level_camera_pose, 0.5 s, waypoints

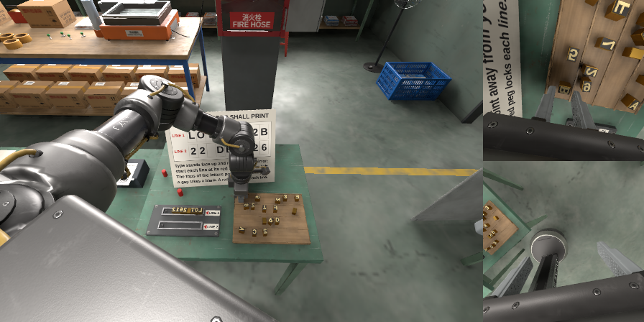R 463 348 119, 0 100 0, 88 0 -47, 110. L -1 708 424, 0 100 0, -2 0 -100, 28. Base. Head 28 50. Camera 743, 0 77 64, 100 0 0
R616587280500600500588500453110 L500677356500600500498500400028 B500500500 E500500

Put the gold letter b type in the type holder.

L500680356500600500497500400010
